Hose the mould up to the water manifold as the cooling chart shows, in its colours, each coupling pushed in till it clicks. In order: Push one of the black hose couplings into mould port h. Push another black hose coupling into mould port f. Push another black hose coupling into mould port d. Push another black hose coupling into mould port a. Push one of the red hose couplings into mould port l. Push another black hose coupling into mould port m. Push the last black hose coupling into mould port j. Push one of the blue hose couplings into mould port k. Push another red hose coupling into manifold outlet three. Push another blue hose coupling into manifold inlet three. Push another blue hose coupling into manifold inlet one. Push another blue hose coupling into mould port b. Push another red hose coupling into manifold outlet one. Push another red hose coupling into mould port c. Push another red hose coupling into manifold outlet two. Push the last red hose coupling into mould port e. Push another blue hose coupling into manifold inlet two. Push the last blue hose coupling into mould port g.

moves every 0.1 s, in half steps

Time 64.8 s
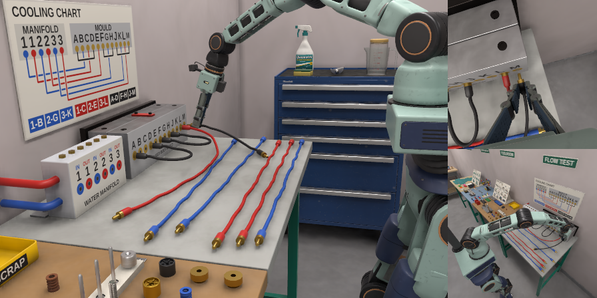C516 R473579623466593510528500596016e561477569

hold
hold
hold
hold
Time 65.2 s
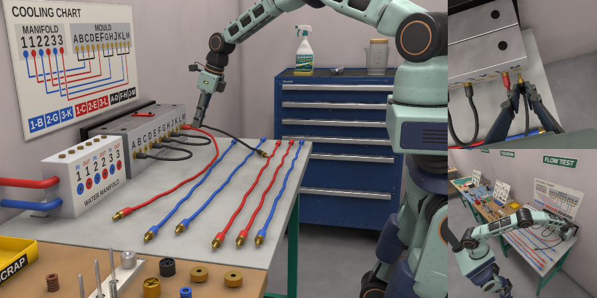C516 R473579623466593510528500596016e561477569

R494500501
R487498502
R485500503
R487500503
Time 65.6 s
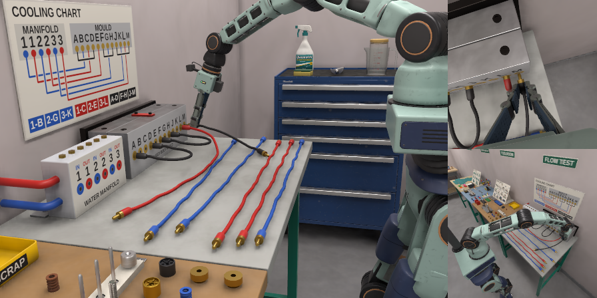C516 R470579623466594510528500596016e559479569

R487500503
R489500504
R491500502
hold
